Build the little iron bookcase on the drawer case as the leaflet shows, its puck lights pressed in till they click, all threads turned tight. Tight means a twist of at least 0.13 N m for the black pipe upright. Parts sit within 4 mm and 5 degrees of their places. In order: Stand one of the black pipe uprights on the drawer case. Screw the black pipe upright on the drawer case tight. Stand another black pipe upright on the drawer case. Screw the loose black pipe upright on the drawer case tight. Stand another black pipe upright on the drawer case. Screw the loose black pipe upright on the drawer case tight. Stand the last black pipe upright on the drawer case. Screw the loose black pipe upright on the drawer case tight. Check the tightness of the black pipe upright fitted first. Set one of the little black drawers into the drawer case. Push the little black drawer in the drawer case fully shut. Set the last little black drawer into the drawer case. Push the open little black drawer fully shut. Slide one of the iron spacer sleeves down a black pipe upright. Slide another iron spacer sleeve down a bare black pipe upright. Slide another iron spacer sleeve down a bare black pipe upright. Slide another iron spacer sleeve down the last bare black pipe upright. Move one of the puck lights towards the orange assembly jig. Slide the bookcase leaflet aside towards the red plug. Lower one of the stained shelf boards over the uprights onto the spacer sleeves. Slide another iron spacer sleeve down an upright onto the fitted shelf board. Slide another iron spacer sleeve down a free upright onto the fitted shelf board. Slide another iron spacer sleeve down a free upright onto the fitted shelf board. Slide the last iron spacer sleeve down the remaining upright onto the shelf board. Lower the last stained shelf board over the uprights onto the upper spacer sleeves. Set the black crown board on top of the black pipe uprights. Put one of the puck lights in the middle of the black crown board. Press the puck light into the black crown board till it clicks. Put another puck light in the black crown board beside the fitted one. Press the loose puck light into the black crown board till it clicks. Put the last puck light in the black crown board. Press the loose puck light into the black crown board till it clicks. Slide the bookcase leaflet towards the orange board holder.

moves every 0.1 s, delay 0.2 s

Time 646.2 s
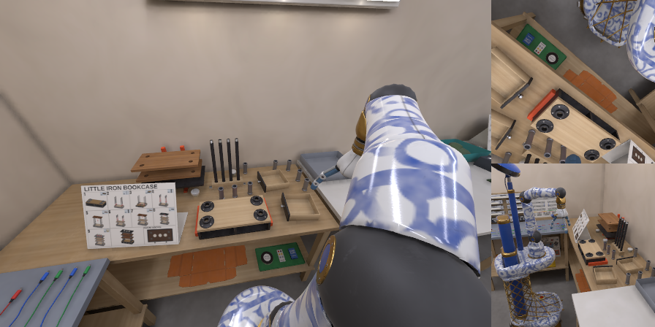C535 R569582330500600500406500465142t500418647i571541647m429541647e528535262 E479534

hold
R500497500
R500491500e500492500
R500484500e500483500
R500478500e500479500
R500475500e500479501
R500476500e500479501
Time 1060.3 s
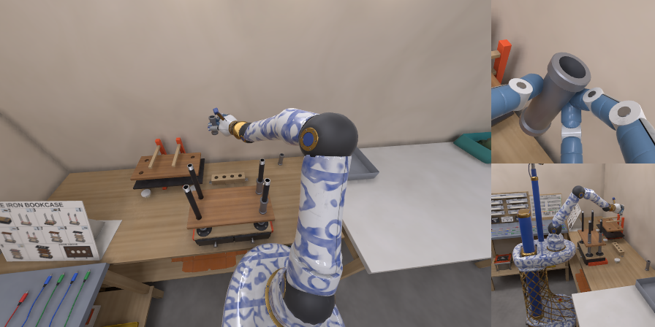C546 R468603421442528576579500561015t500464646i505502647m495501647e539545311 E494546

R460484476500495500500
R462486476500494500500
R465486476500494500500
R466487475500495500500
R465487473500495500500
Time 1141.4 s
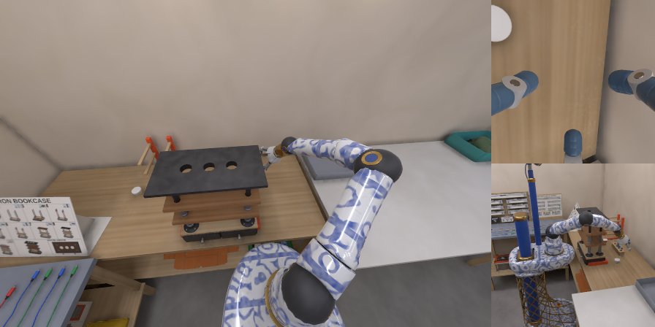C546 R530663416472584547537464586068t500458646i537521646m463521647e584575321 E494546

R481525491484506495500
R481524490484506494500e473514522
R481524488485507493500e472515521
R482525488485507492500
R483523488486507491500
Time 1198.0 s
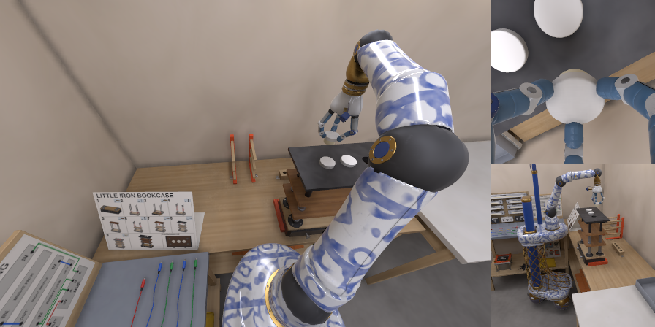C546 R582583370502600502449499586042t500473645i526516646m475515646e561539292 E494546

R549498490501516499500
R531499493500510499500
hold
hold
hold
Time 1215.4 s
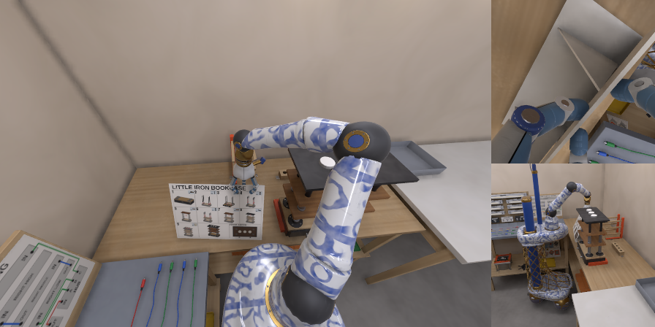C546 R501647360500600499501499400043t500507641i531528647m468525646e559552315 E494546

hold
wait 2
R500500500t500512490i498495500m502495500
R500499499500500500500t500504497i500497500m500498500
Rt500499500i501500500m499500500
Rt500498500i501500500m499500500
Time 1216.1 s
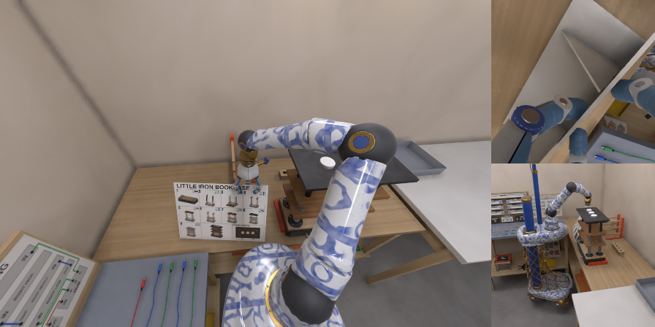C546 R504648361500600499501499400043t500506641i531528647m468525646e562552314 E494546

Rt500498500i502501500m498501500
R500499501t500498499i503502500m497502500
R500495502501500500500t500490501i507501500m494502500
R500490504502500500500t500473506i512500500m489503500
R500482507t500471504i516501500m485504500
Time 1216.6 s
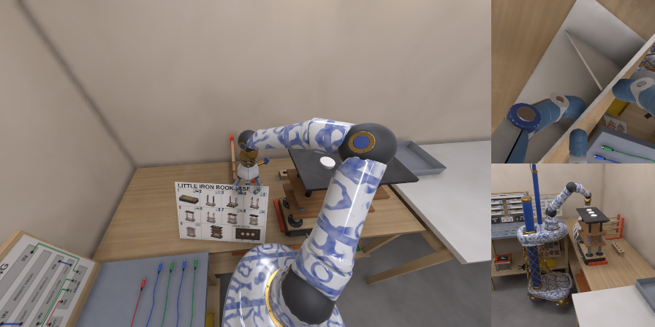C546 R504647361500600499501499400043t500503641i532529647m466526646e562552314 E494546

R500476509t500468503i516503500m484505500
R497471506t500477500i510502500m490503500
R493467498i504500500m496501500
R488466485i499498500m501499500
R484467476499500500500t500498500i497498500m503498500
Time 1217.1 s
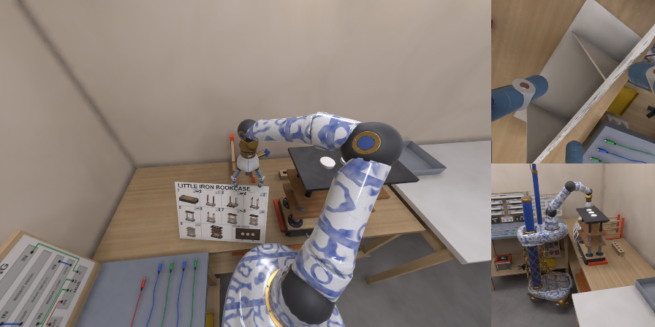C546 R504637364500600500501500400089t500463647i551531647m448531647e561550311 E494546

R481467473i496497500m504497500
R480470475i496497500m504497500
R483477481498500500500i496497500m504497500
R489486488i496498500m504498500
R494494495i496498500m504498500
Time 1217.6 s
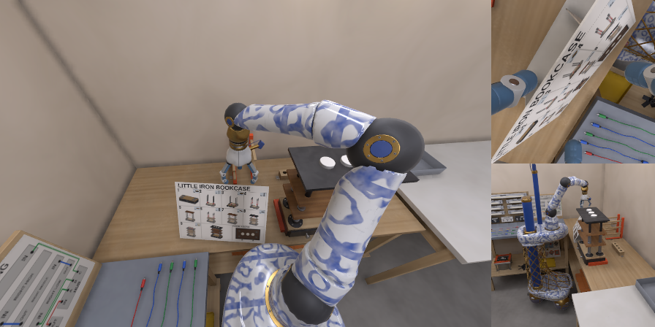C546 R495619353500600500500500400087t500457647i549528647m451528647e556542300 E494546

R499498498i496498500m504498500
Ri496497500m504497500
Ri495497500m504497500
Ri495497500m504497500
R498500500i496498500m505498500
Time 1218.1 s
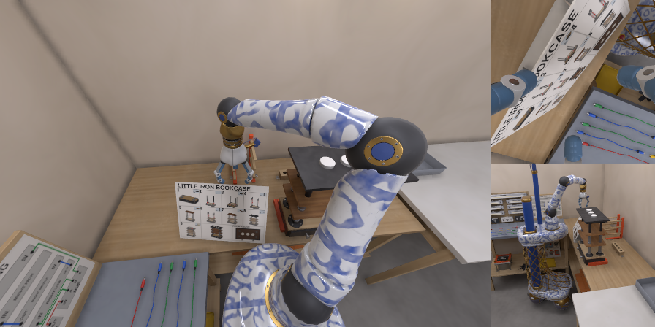C546 R492615349500600499501499400079t500457647i543525647m457525647e555541299 E494546

R491499498501502500500m504498500
R481499496501504500500
R466498493501507499500
R455498492500511500500
R449499490500513500500
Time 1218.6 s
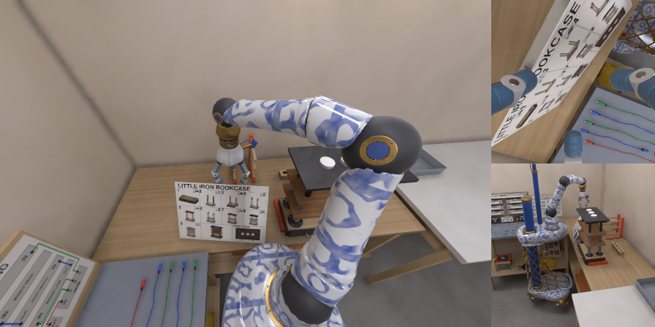C546 R488615348500600499498499400071t500457647i538522647m462522647e552541300 E494546

R450500490500514500500
R451499490500515500500e468510517
R454498490500516501500
R467497493500513501500
R479496495500509501500
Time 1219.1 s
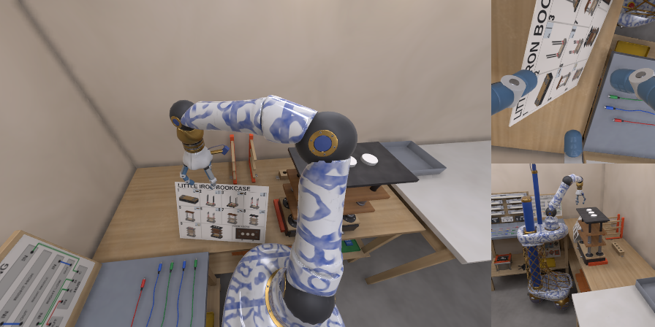C546 R462614343501600499473499404070t500457647i538522647m463522647e534544309 E494546

R491498497
R497499499
hold
hold
hold
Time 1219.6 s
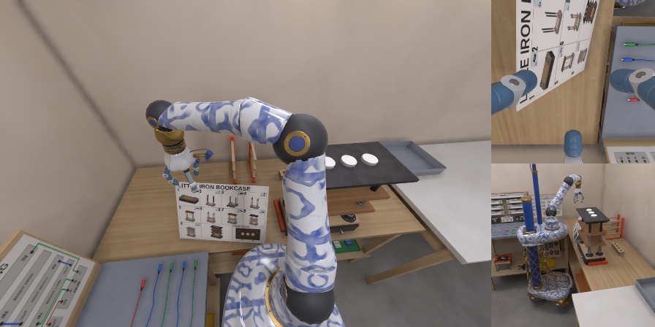C546 R451613341500600499460499408070t500457647i538522647m463522647e526546311 E494546

hold
hold
hold
hold
hold
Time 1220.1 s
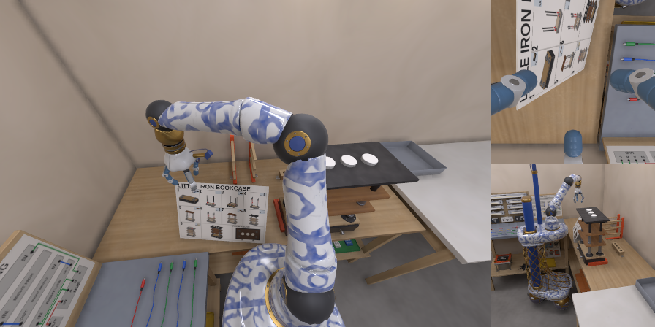C546 R451613341500600499460499408070t500457647i538522647m463522647e526546311 E494546

hold
hold
hold
hold
hold
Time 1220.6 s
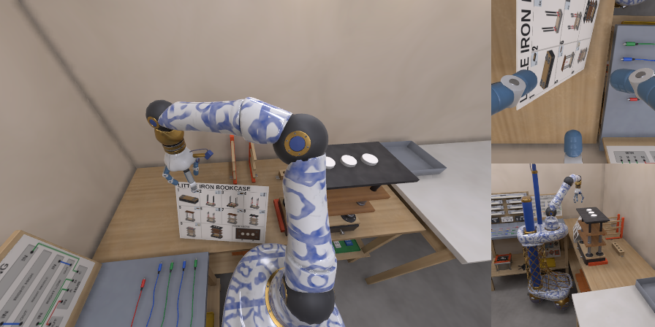C546 R451613341500600499460499408070t500457647i538522647m463522647e526546311 E494546

done
